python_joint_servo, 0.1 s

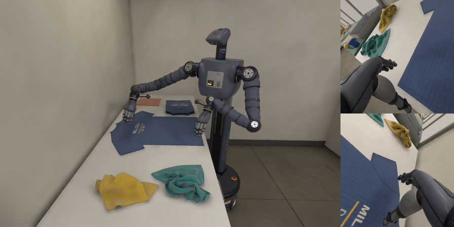R joints 25 59 -21 92 67 -59 -27, 567 -420 932, 12 -17 -98, 83 56 0, 96, tips 15 -12 123, 21 106 124, 4 106 125, -13 107 122, -28 104 102. L joints 25 21 -70 131 -4 -107 70, 350 24 887, 0 0 -100, -100 1 0, 96, tips 15 12 123, 21 -106 124, 4 -106 125, -13 -107 122, -28 -104 102. Torso joints 744. Base. Camera 1410 540 1487, -75 -54 -38, -59 81 0
right.servo_j([0.436, 1.037, -0.363, 1.604, 1.177, -1.033, -0.470])
right.gripper.move(0.096)
right.move_thumb(0.015, -0.012, 0.123)
right.move_index(0.021, 0.106, 0.124)
right.move_middle(0.004, 0.106, 0.125)
right.move_ring(-0.013, 0.107, 0.122)
right.move_little(-0.028, 0.104, 0.102)
left.servo_j([0.442, 0.362, -1.226, 2.288, -0.070, -1.872, 1.215])
left.gripper.move(0.096)
left.move_thumb(0.015, 0.012, 0.123)
left.move_index(0.021, -0.106, 0.124)
left.move_middle(0.004, -0.106, 0.125)
left.move_ring(-0.013, -0.107, 0.122)
left.move_little(-0.028, -0.104, 0.102)
torso.move(0.744)
base.move(0.000, 0.000, 0.000)

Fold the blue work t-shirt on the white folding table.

right.servo_j([0.463, 1.006, -0.376, 1.522, 1.187, -1.021, -0.536])
right.gripper.move(0.094)
right.move_thumb(0.015, -0.005, 0.124)
right.move_index(0.021, 0.099, 0.125)
right.move_middle(0.004, 0.098, 0.125)
right.move_ring(-0.013, 0.100, 0.122)
right.move_little(-0.028, 0.099, 0.105)
left.servo_j([0.433, 0.351, -1.242, 2.275, -0.088, -1.868, 1.223])
left.gripper.move(0.094)
left.move_thumb(0.015, 0.005, 0.124)
left.move_index(0.021, -0.099, 0.125)
left.move_middle(0.004, -0.098, 0.125)
left.move_ring(-0.013, -0.099, 0.122)
left.move_little(-0.028, -0.099, 0.105)
